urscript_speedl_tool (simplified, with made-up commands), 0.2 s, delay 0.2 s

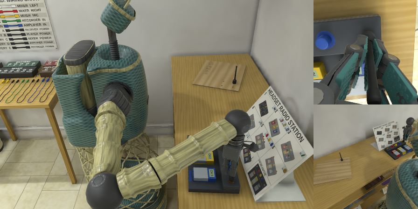R 242 794 684, -1 100 -1, -45 -1 -89, 8. Base. Camera 901, -3 57 82, 100 5 0

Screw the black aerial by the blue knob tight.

speedl(in_tool([0.005, -0.028, 0.000, -0.02, -0.03, 1.93]), a=5)
rq_move(255)
set_base([0.000, 0.000, 0.00])
